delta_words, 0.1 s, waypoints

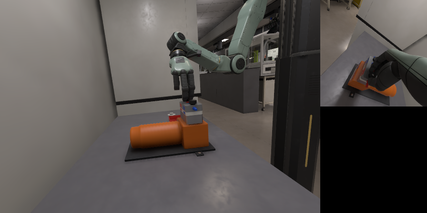R 98 79 567, -1 100 0, -6 0 -100, 17, tips 19 38 148, 31 74 149, 8 75 149, -14 52 67. Camera 260, -2 19 98, 100 10 0

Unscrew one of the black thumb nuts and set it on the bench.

R right 1 ccw 20 close 14t502523492i497490497m499491496r500500500
